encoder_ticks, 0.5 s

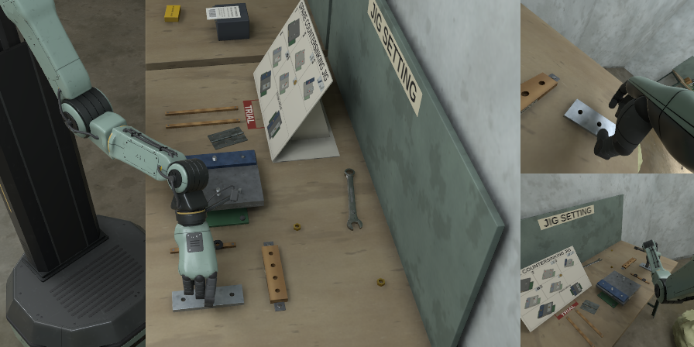R joints -4 23 75 -26 -69 45, 728 -32 44, 2 -2 -100, 78 -62 3, 33, tips 21 20 133, 21 92 135, 8 53 89, -13 49 80. Torso joints 746. Base. Camera 1405 -547 1223, -50 51 -70, 71 70 0
2008,2308,2901,1748,1260,2559,33,21,20,133,21,92,135,8,53,89,-13,49,80,746,0,0,2048

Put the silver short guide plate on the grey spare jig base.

2008,2306,2855,1739,1303,2582,33,21,21,133,21,92,135,8,53,90,-13,48,80,746,0,0,2048
